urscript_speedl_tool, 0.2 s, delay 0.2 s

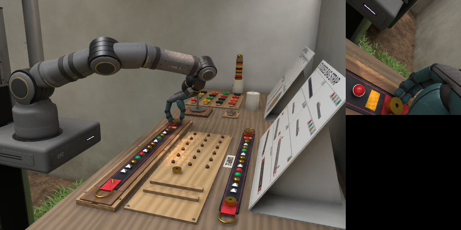R 13 324 1038, 1 100 1, -80 0 60, 26, tips 13 20 104, 20 59 106, 6 58 105. Base. Camera 1140, 0 28 96, 100 -1 0

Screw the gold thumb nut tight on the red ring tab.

speedl(in_tool([-0.001, 0.002, 0.001, 0.00, 0.00, -0.03]), a=5)
rq_move(175)
set_thumb([0.000, 0.000, 0.000])
set_index([0.000, 0.000, 0.000])
set_middle([0.000, 0.000, 0.000])
set_base([0.000, 0.000, 0.00])
